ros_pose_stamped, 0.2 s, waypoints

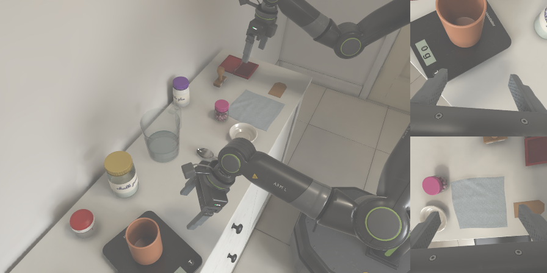R 599 20 1017, 12 11 -99, -7 -99 -12, 110. L 505 596 931, 40 34 -85, 67 -75 1, 86. Camera 265 950 1664, 33 -59 -74, -87 -50 1
right_pose: {position: {x: 0.5992, y: 0.0198, z: 1.0173}, orientation: {x: -0.996, y: 0.040, z: -0.057, w: 0.056}}
right_gripper: {position: 0.1100}
left_pose: {position: {x: 0.5051, y: 0.5961, z: 0.9315}, orientation: {x: -0.899, y: -0.345, z: -0.254, w: 0.089}}
left_gripper: {position: 0.0860}

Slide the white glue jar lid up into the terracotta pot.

right_pose: {position: {x: 0.6140, y: -0.0146, z: 1.0134}, orientation: {x: -0.995, y: 0.065, z: -0.066, w: 0.033}}
left_pose: {position: {x: 0.5251, y: 0.5619, z: 0.9431}, orientation: {x: -0.907, y: -0.321, z: -0.260, w: 0.083}}
